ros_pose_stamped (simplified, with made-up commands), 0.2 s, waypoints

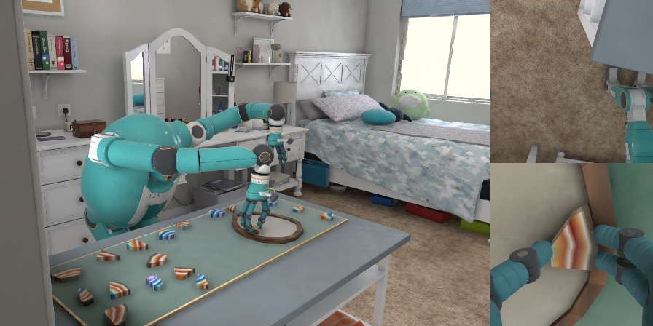R 648 -86 40, -3 -10 -99, -18 -98 11, 31, tips 0 -23 145, 12 25 147, -12 25 146. L 428 406 110, 0 0 -100, 0 -100 0, 126, tips 0 75 145, 12 -74 147, -12 -74 147. Base. Camera 1334 -1151 575, -55 80 -25, 82 57 2
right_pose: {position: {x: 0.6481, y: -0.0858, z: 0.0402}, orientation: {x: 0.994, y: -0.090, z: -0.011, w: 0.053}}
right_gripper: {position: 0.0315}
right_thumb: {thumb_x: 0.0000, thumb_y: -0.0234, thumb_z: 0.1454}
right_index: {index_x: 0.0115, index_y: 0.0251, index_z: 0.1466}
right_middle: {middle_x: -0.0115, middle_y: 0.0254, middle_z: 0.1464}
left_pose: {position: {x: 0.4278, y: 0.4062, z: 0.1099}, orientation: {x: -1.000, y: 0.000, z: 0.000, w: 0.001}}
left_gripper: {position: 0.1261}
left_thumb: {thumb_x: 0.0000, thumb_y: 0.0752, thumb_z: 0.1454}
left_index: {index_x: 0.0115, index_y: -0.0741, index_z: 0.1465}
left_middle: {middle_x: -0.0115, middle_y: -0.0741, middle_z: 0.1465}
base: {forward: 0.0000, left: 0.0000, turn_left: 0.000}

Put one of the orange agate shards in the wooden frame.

right_pose: {position: {x: 0.6487, y: -0.0867, z: 0.0380}, orientation: {x: 0.994, y: -0.090, z: -0.010, w: 0.053}}
right_gripper: {position: 0.0166}
right_thumb: {thumb_x: 0.0000, thumb_y: -0.0125, thumb_z: 0.1423}
right_index: {index_x: 0.0115, index_y: 0.0164, index_z: 0.1446}
right_middle: {middle_x: -0.0115, middle_y: 0.0167, middle_z: 0.1444}
base: {forward: -0.0001, left: 0.0000, turn_left: 0.000}
